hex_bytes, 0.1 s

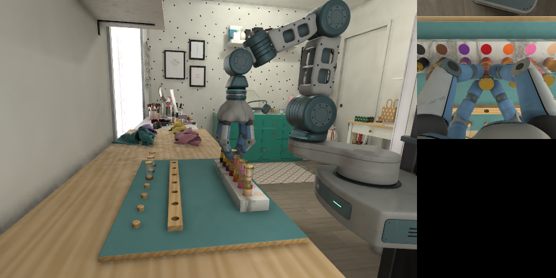R 80 170 648, 0 100 0, -59 0 -81, 18, tips 0 -19 157, 19 0 157, 0 19 158, -19 0 157. Base. Camera 282, 0 20 98, 100 -2 0

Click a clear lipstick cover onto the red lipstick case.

8017FD813800800800FA4800800800800800800800800800800800800800800800
